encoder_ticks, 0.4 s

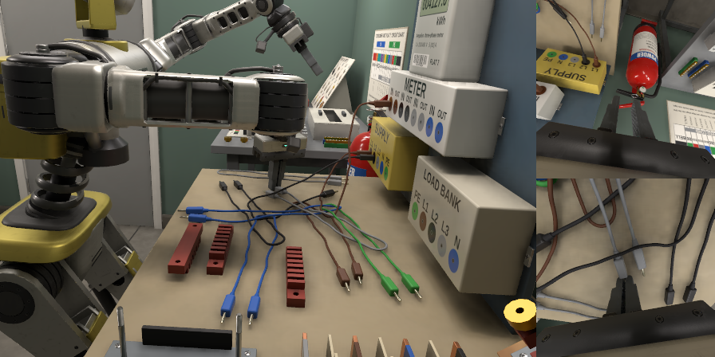R joints 88 -4 -95 81 93 -78 -31, 373 129 16, -6 12 -99, -90 -44 0, 2. L joints 135 72 -109 112 89 -75 35, 483 326 266, 64 -5 -77, 8 100 0, 21. Torso joints 355. Base. Camera 306 -764 334, 5 95 -32, 100 -4 4
3053,2001,969,2974,3110,1156,1695,2,3586,2867,810,3317,3059,1194,2452,21,355,0,0,2048

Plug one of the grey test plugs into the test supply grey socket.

3052,1952,974,2889,3102,1158,1786,0,3586,2867,810,3317,3059,1194,2451,21,355,0,0,2048
